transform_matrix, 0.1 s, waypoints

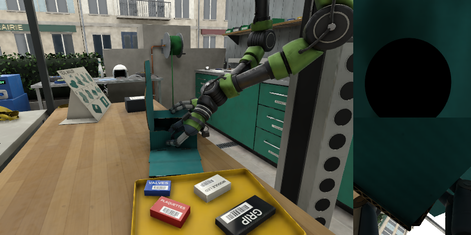R 462 -123 66, 95 20 -23, 2 71 71, 37, tips 0 -26 143, 12 35 147, -12 22 146. L 489 101 26, 73 -19 -65, 1 96 -27, 0, tips 0 2 142, 12 -12 148, -12 -10 147. Base. Camera 491 754 316, -5 -96 -29, -100 5 -2
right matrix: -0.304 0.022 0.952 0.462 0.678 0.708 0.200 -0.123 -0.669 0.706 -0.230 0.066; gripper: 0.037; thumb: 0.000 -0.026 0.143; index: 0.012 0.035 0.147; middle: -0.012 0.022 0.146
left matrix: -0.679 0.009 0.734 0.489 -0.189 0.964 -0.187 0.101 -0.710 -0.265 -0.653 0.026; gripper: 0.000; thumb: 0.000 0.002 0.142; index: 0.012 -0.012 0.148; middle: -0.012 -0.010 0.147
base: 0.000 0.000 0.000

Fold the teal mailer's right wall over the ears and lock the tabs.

right matrix: -0.330 -0.003 0.944 0.467 0.586 0.784 0.207 -0.114 -0.740 0.621 -0.257 0.058; gripper: 0.020; thumb: 0.000 -0.020 0.143; index: 0.012 0.027 0.146; middle: -0.012 0.020 0.145
left matrix: -0.660 0.018 0.751 0.486 -0.182 0.966 -0.184 0.103 -0.729 -0.258 -0.634 0.015; gripper: 0.001; thumb: 0.000 -0.014 0.134; index: 0.012 0.010 0.138; middle: -0.012 0.007 0.139
